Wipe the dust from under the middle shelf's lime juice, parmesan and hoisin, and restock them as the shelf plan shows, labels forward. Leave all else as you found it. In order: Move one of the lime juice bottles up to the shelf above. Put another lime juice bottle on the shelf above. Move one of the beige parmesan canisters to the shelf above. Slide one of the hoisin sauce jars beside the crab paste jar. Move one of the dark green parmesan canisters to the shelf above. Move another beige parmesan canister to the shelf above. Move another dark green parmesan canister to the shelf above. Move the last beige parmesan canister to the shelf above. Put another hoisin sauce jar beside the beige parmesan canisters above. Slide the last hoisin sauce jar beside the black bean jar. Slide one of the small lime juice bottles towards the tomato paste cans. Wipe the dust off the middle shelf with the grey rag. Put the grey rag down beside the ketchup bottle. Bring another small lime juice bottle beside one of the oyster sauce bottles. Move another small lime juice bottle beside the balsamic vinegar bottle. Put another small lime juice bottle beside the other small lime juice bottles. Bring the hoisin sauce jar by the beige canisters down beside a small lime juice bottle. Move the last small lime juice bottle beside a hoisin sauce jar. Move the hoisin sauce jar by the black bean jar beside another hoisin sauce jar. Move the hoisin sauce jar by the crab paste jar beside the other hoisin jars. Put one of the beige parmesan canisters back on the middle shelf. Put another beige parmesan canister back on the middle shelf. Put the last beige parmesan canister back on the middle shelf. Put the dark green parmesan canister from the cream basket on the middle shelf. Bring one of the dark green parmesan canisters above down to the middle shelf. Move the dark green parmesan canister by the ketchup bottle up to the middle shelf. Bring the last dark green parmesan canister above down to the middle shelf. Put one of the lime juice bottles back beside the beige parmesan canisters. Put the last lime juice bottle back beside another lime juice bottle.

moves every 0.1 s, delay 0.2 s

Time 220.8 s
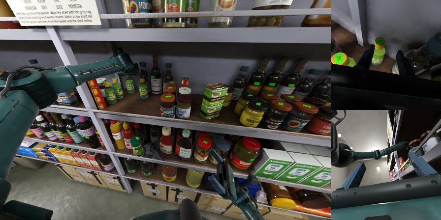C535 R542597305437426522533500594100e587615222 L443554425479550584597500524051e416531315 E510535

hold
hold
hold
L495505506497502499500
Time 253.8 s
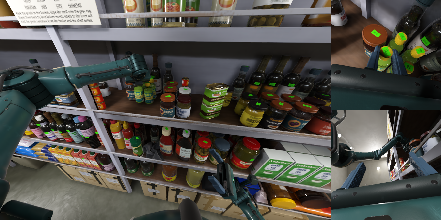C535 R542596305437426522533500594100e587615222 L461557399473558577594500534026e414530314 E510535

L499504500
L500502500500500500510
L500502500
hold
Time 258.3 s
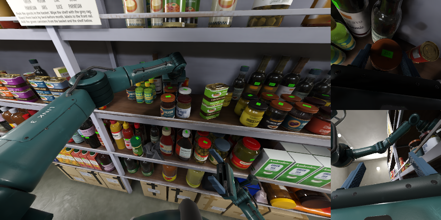C535 R542597305437426522533500594100e587615222 L508564405496571570600500506064e452532320 E510535

L501492503500500499490
L501483505500500499490
L501476503
L501475500501500500500
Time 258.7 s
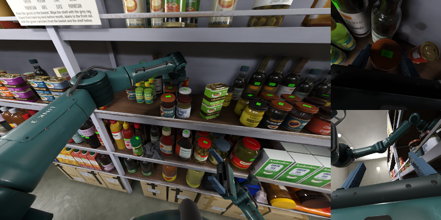C535 R542597305437426522533500594100e587615221 L509562406496571570600500506064e454531320 E510535

L500483499
hold
L500499500
hold
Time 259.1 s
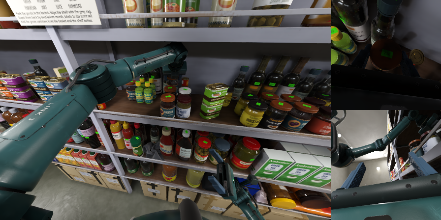C535 R542597305437426522533500594100e587615222 L509554406496571570600500506064e455528319 E510535

hold
L493503498500499500500
L485507498500497500500
L478509498501496500500
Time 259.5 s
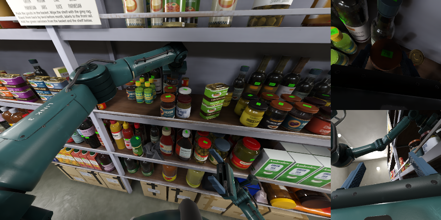C535 R542597305437426522533500594100e587615222 L509555406496571570600500506064e454528319 E510535

L476509496500496500500
L475507493500496500500
L475503489500496500500
L479501484500497500500
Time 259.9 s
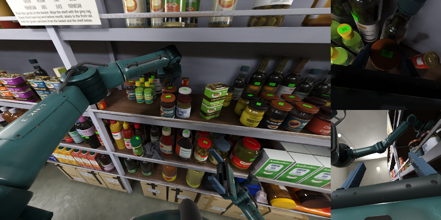C535 R542597305437426522533500594100e587615222 L499559405492571570599500512064e444530320 E510535

L484498480500498500500e476496497
L489497480e481495497
L492497481500499500500e485495497
L494497482
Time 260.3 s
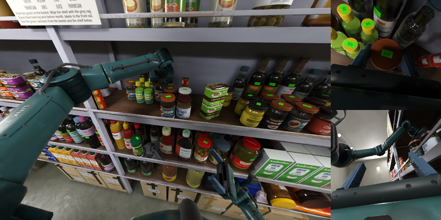C535 R542597305437426522533500594100e587615222 L490560397489570570599500516064e433530319 E510535

L494497483
L493497484
L492497484
L490497482500501500500
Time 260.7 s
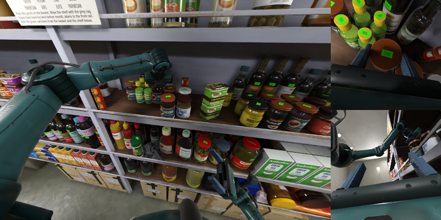C535 R542597305437426522533500594100e587615222 L488559390488570570599500517064e427529318 E510535

L487498479500502501500
L479498476500504500500
L470498477500505500500
L462500487500506500500
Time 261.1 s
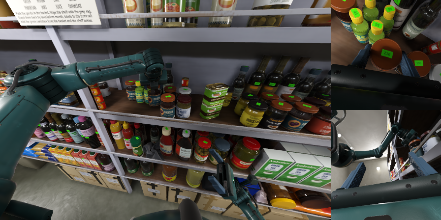C535 R542597305437426522533500594100e587615222 L482559381490570570599500514064e416529314 E510535

L458501498500506500500
L458503510500506500500
L460503518500505500500
L465503522500503500500e482503486
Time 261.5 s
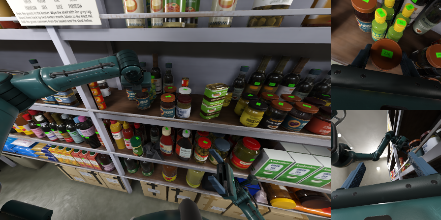C535 R542597305437426522533500594100e587615222 L466559377497571571600500505064e399532305 E510535

L471503522501502500500
L477502519
L483503515
L491505508
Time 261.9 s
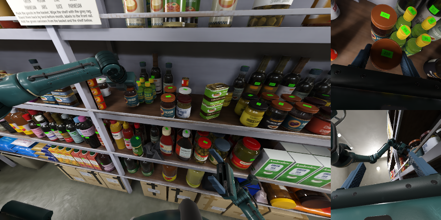C535 R542597305437426522533500594100e587615222 L451561387500570571600500500064e393534301 E510535

L497507503
hold
L500501500500500500518
hold
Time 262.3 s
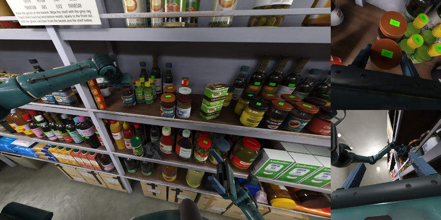C535 R542597305437426522533500594100e587615222 L447564390500570571600500500064e393535301 E510535

hold
hold
hold
hold
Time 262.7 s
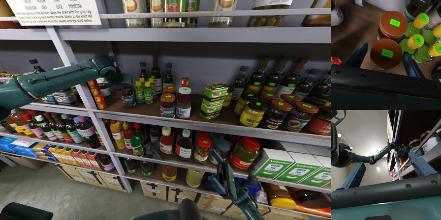C535 R542597305437426522533500594100e587615222 L447564390500570571600500500082e393535301 E510535

hold
L500499491500502500500
L500498482500504500500
L502498477501505500500
L505499475502506500500
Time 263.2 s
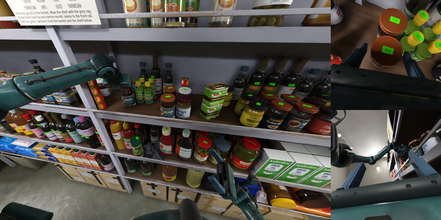C535 R542597305437426522533500594100e587615222 L447564386502570571600500497082e390536298 E510535

L511500474502507500500
L517501473501508500500
L525502470501511500500
L534503468502513499505
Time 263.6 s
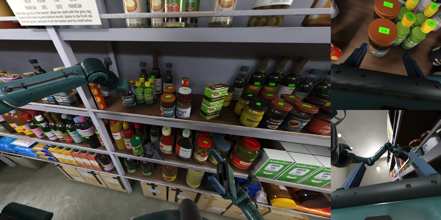C535 R542597305437426522533500594100e587615222 L452563375510568573599500487082e386537293 E510535

L540504469503514499500e502499502
L544505471503514499506e508497508
L547506475503514499500
L547507479502514499500
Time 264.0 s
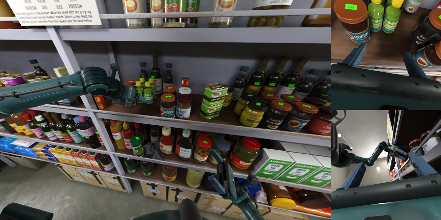C535 R542597305437426522533500594100e587615222 L469565361525565572594500466091e386537294 E510535

L542505486502512498500
L536504492502510498500
L531504497502508499500
L525504501502506499500
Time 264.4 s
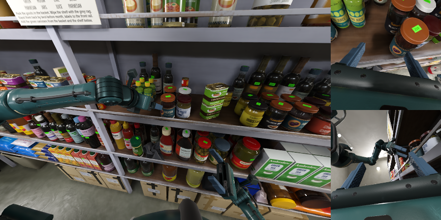C535 R542597305437426522533500594100e587615222 L488567355540562568586500450091e393538301 E510535

L514503501
hold
hold
hold
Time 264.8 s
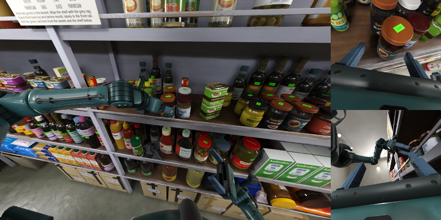C535 R542597305437426522533500594100e587615222 L495569355544560567584500445091e397539305 E510535

L500500500500501500500
L504500502
L510501506500502499500
L516502510501504499500
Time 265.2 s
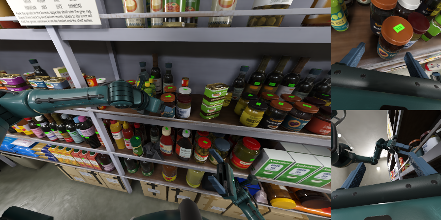C535 R542597305437426522533500594100e587615222 L496569356545560566583500444091e398539305 E510535

L518503514502505499500
L517503515502504499500
L514502513501503499500
L509501509
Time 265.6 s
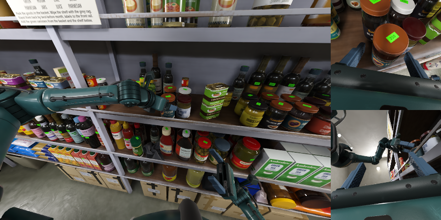C535 R542597305437426522533500594100e587615222 L503570361549558565580500440091e403540309 E510535

L503500504500501499500
L501500500
hold
hold
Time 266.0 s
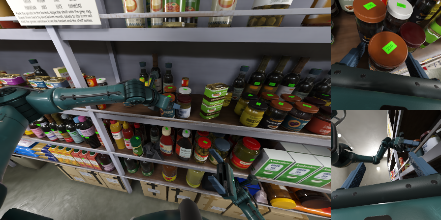C535 R542597305437426522533500594100e587615222 L505570363551558564578499438091e404540310 E510535

L500500500500500500460
L500500500500500500460
L499500500500500500460
L500500500500500500460
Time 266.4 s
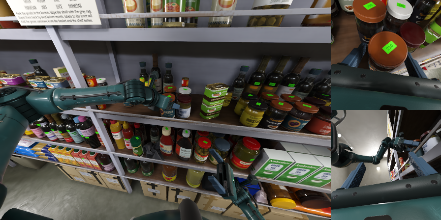C535 R542597305437426522533500594100e587615222 L505570363551558564578499438078e404540310 E510535

L500500500500500500460
L501500500500500500490
L500498500500500500490
L500489500500500500490
L500479499
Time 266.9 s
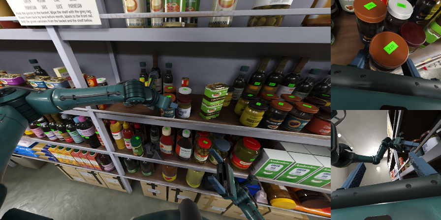C535 R542597305437426522533500594100e587615222 L505570363551558564578500438066e404540310 E510535

L500472499
L499473499
L499482500
hold
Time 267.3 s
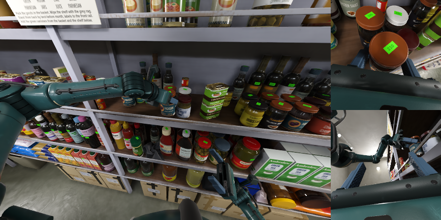C535 R542597305437426522533500594100e587615222 L505561363551558564578500438066e405536310 E510535

hold
hold
L493500501
L484502502501499500500e488500492
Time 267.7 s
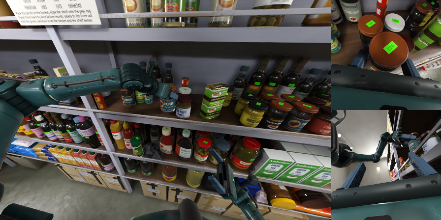C535 R542597305437426522533500594100e587615222 L505559363551558564579500438066e405535309 E510535

L475503503e481501487
L468503505500498500500e478504484
L464505505500497500500e476505481
L462505506500497500500e476504479
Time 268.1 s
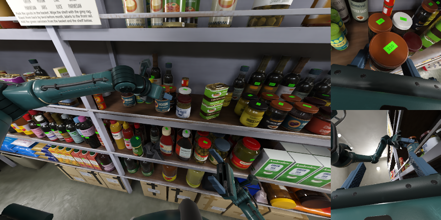C535 R542597305437426522533500594100e587615222 L495560365550558565580500440066e397536304 E510535

L463504506500497500500e476505478
L465504505e480503479
L467504504501498500500
L468503505501497500500
